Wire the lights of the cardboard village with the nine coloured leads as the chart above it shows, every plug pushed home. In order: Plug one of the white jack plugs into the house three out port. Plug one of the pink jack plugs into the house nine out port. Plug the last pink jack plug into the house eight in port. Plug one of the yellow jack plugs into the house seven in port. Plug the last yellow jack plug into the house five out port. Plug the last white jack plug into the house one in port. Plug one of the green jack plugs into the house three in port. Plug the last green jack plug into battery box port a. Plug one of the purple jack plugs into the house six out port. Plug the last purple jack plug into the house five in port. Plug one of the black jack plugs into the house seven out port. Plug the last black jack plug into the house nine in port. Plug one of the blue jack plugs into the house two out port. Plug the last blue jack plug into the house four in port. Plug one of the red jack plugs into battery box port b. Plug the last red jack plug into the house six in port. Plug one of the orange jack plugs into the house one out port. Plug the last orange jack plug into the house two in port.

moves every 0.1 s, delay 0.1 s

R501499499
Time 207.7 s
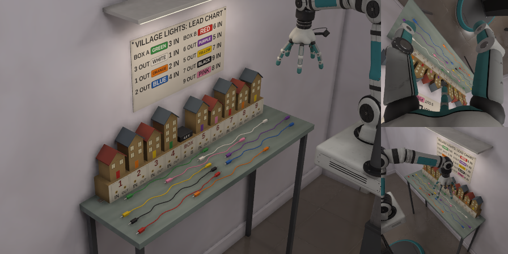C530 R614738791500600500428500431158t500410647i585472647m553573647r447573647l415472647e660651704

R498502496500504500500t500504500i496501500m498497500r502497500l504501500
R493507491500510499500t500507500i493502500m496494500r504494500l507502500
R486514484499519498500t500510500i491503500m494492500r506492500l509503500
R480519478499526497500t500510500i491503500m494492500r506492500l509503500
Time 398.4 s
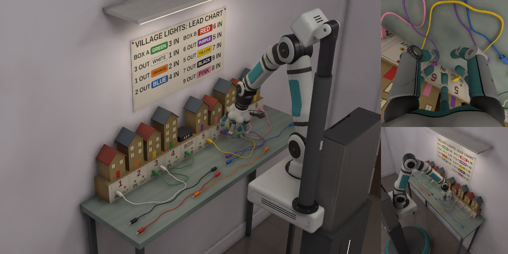C530 R550825796487596523415501447051t500467647i532490646m520527647r480527647l468490646e594694719

R496504461499494479500
R496505462499494478500
R497505469499496482500
R498504478499497487500
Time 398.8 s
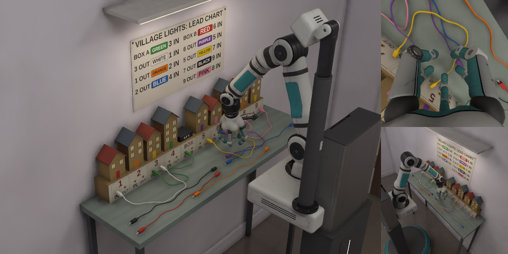C530 R549827780514597522424525440051t500467647i532490646m520527647r480527647l468490646e589693714

R500503485499498492500
R500501491499498495500
R501500496
R501500499500500500500
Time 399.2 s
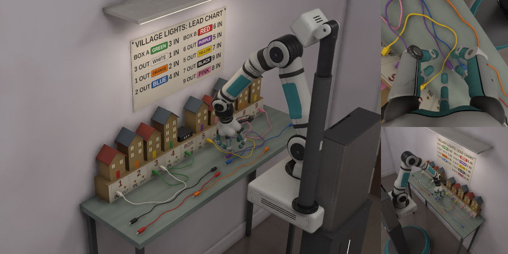C530 R549828774525594522430533437051t500467647i532490646m520527647r480527647l468490646e584694713

hold
hold
R502500501496500504500
R503500502493500507500
R503500502492500509500
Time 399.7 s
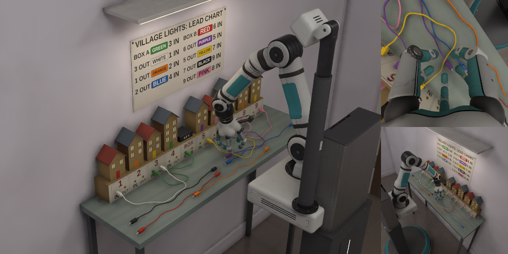C530 R549829774522595520429530437051t500467647i532490646m520527647r480527647l468490646e584694714

R503500502493500509500
R502500502495500507500
R502500501496500505500
hold
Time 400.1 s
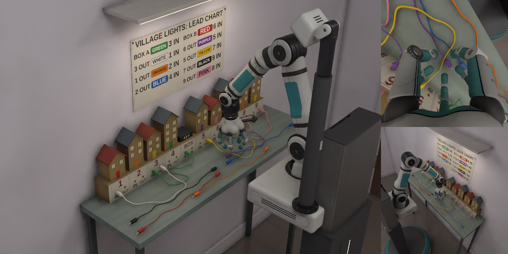C530 R549829775511599510426515434051t500467647i532490646m520527647r480527647l468490646e588694715

hold
hold
R497506498504501495500t500504500i497501500m498497500r502497500l503501500
R493514497509501490500t500505500i496501500m497496500r503496500l504501500
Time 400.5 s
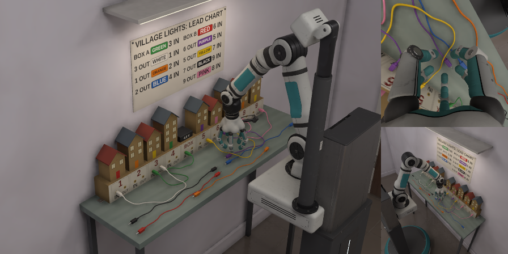C530 R549829775509599508426512434051t500467647i532490646m520527647r480527647l468490646e588694715

R491517496510500489500i496501500
R492516497508500491500t500503499i497501499m498497499r502497499l503501499
R497513499505500495500t500506498i492503497m495493497r505493497l508503497
R501509499t500499500i499500500m499500500r500499500l501500500
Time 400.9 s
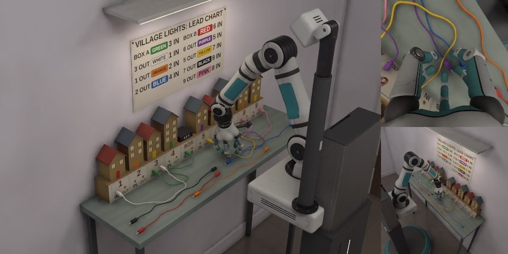C530 R546836774523595520428531437041t500472647i528491646m517523647r483523647l472491646e579697718

R502504499t500498501m501501501r499501501
R502502500t500497501i503499502
R503501502l499500501
R506500504m502502501
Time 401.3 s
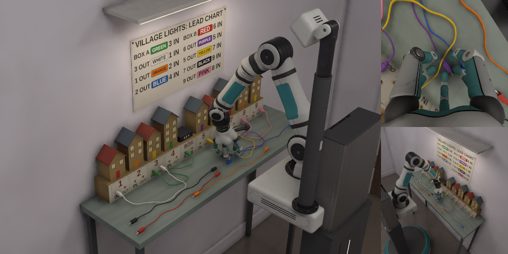C530 R546839774524595522429533438039t500472647i526491646m515521646r484522647l473491646e577699719

R508500505m502502501
R508500505
R508500505m502502501
R507500505t500502500i498501500m500499500r501498500l501500500
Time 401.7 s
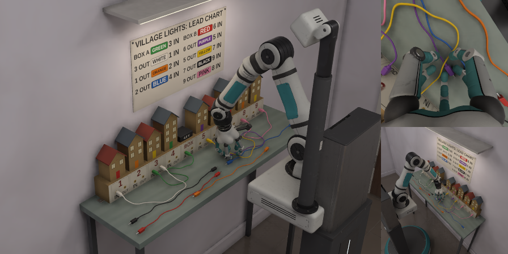C530 R548839776524595521429532438040t500471647i527491647m516523647r483523647l473491646e578699720

Rt500505500i495502500m497495500r503496500l505501500
Rt500508500i492503500m495493500r505493500l508502500
R500499499t500510500i490503500m493491500r507491500l510503500
Rt500504499i498500499m498497499r502498499l504502499
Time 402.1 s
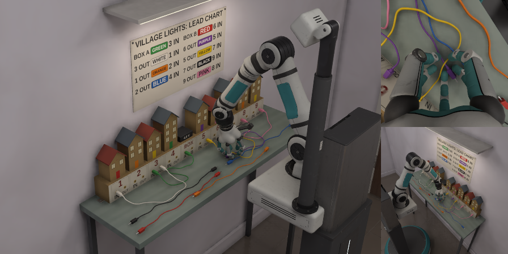C530 R550839777524595521429532438032t500476647i523493647m514520647r486519647l477492647e578699720

R500499499t500505498i493502496m495494496r505494496l506502497
R500499499t500508496i488504494m491490493r509490493l511504494
R500499499t500511496i484505493m489487492r511486492l514505493
R500499499t500508496i488504494r511489493
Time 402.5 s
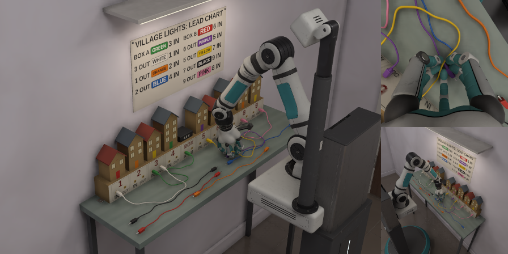C530 R549839777524595522429533438018t500484645i514495644m512513645r488513645l485495644e578699720

R500499499t500504498
R499499499t500503498i493503496m489493494r510492494l509504495
R496499496
R493499492
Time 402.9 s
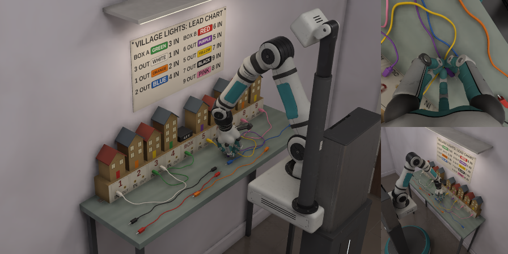C530 R548839776524595522429533438010t500489643i508497642m513508644r490509644l489495643e578699720

R491499491
R491499491t500504498
R491498492
R492498492
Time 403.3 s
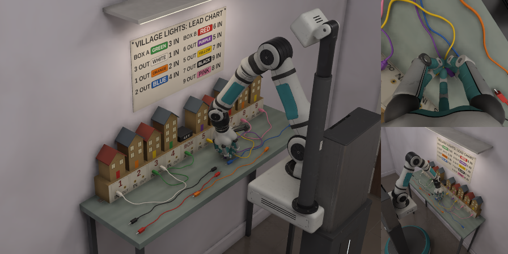C530 R545839773524594522429533438010t500489643i508497643m513508645r490509645l489495643e576699718

R496498495t500503499l507504496
R500497498i495502497r508493494
R501492500m489494495r508494495
R501487500t500502499i496501498m489495495l505504497
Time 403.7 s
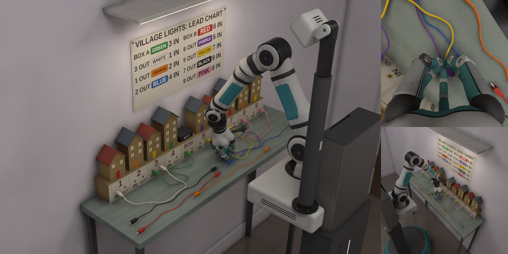C530 R542838771524594522429533438010t500489643i508498642m513509645r490509645l490495643e576699717

R501483500t500501500i497501499m490496496r507496497l504503498
R502483500i498500500m491497496r506497497l503502499
R501489500t500500501i500500501m492498497r505497498l502502499
R501496501t500499500i502499501m492499498r504498498l501502499
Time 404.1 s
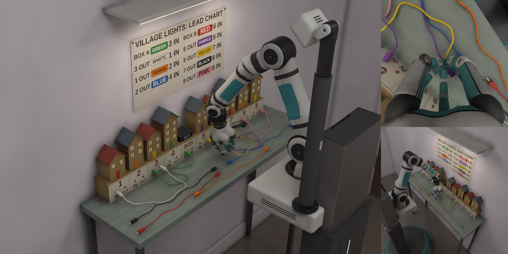C530 R542832771524595522429533438012t500488644i508498643m513509646r490510645l489495644e579696714

Rt500496502i508497504m498503501r501504501l496500502
Ri509497504m497503500r501504501l495500502
Ri506498503m496503500r502504501l495501502
Rm495502500l496501502
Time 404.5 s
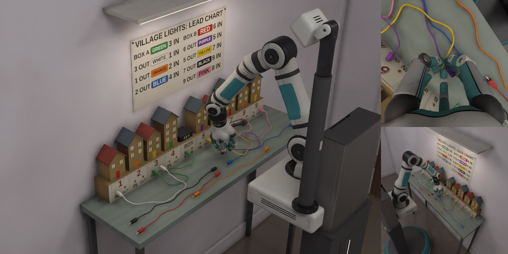C530 R542831771524595522429533438018t500485646i513496646m514512647r488513647l486494646e580696714

Rm494502499r504501499l499500501
Rm493501499r504500499l501500500
Rr505499499
Rm493499498r506498498
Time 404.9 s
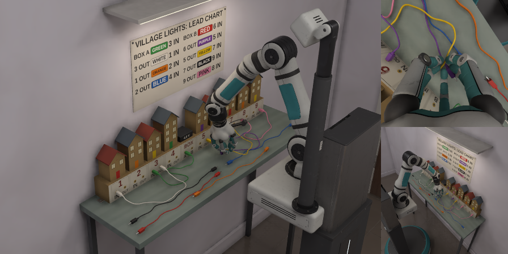C530 R542831771524595522429533438021t500484647i516495647m512515648r488515648l483495647e580696714

hold
Rm493498497r507497497
R501499499m493497497
R495499494m492497497r508497497
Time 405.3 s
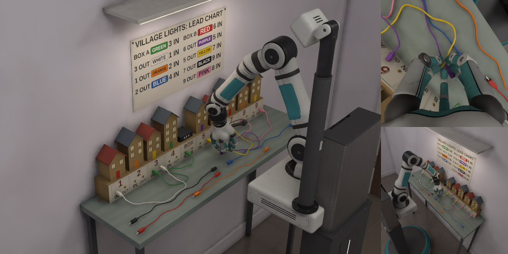C530 R542831771524595522429533438020t500484647i516495647m511515648r488515648l484495647e580696714

R486499487m492497497r509497497
R479498485500508502500r509497497
R476497487500519505500r509497496
R480497493499526507500m491497497r510497496
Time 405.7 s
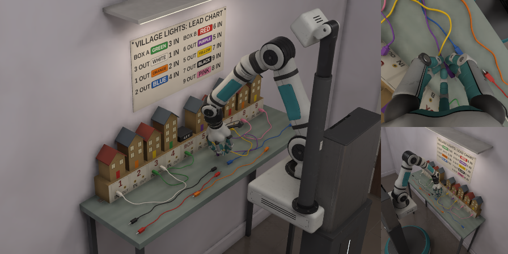C530 R536831767524595521426532441019t500484647i516495647m511514647r488514648l484495647e577697713

R487497499499529508500m490497496
R493498504500530508500r510497496
R495498506500530508500
R496499507500530508500m489498496r511497496
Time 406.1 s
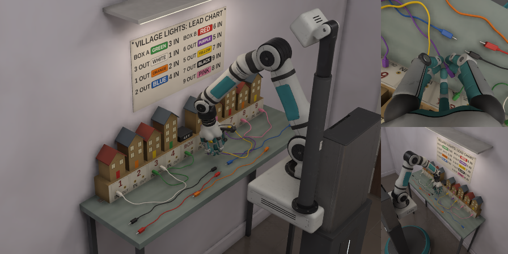C530 R529830765521597511405523477018t500484647i516495647m511513647r488513647l484495647e575698715

R497500508500530508500r511497495
R499502509500530508500m489498496r512497495
R502503510500530508500m488498495
R503505511500530508500
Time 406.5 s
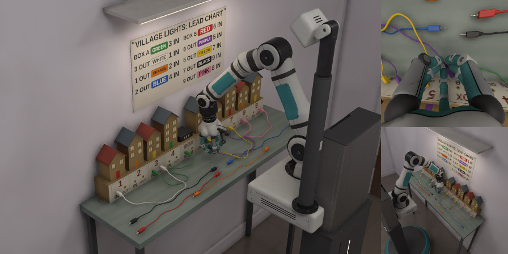C530 R527831768513599503403512522018t500484647i516495647m511513647r489513647l484495647e576699718

R503506512500530508500r512498495
R502507511500525507500m487499495r513498495
R500507510500518505500
R497507508500510502500r514498495
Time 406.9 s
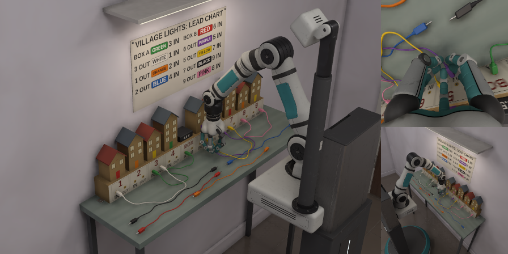C530 R528833773502600500420502560017t500484647i516495647m511513647r489513647l484495647e578699721

R495507506500503501500
R497504503m486499495
hold
Rr515498494
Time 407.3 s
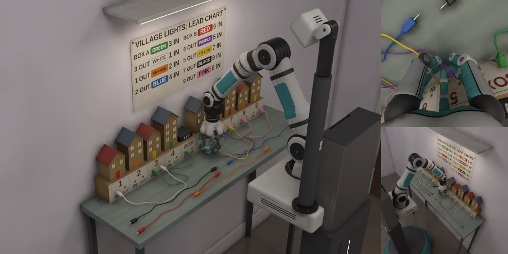C530 R526837776500600500426500567017t500484647i516495647m511513647r489513647l484495647e576701724

R501499500m485499495
hold
R500500501501500501500r516498494
R498500502503500503500m484499495
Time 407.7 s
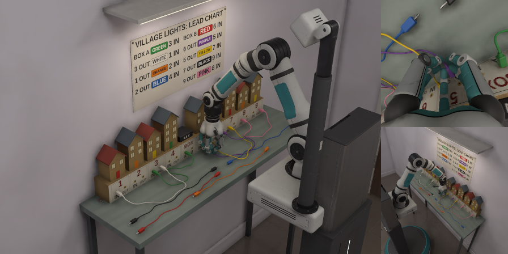C530 R526836776500600500426500567017t500484647i516495647m511513647r489513647l484495647e576701724

R497500503503500504500
R497501503503500504500m483499494r516498494
R498501503503500503500r517498494
R498500502
